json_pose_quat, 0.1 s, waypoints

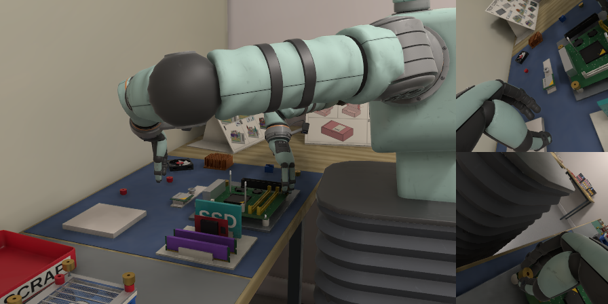R 277 -136 38, -1 0 -100, -34 94 0, 9, tips 11 29 103, 20 50 104, 5 51 104. L 497 99 130, 0 0 -100, -35 94 0, 28, tips 13 -19 105, 20 -60 106, 6 -59 105. Base. Camera 82 979 449, 28 -92 -27, -96 -29 0
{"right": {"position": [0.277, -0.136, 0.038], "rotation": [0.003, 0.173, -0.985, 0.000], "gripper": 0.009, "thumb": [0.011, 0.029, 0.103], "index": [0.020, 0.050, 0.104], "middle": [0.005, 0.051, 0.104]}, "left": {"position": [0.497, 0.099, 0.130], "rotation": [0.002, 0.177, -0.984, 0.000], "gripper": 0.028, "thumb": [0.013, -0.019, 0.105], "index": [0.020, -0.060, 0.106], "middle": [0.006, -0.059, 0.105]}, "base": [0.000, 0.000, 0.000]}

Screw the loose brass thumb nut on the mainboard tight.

{"right": {"position": [0.277, -0.135, 0.039], "rotation": [0.002, 0.176, -0.984, 0.001], "gripper": 0.012, "thumb": [0.011, 0.028, 0.103], "index": [0.021, 0.052, 0.104], "middle": [0.005, 0.053, 0.105]}, "left": {"position": [0.497, 0.100, 0.130], "rotation": [0.001, 0.180, -0.984, -0.003], "thumb": [0.013, -0.018, 0.105]}}
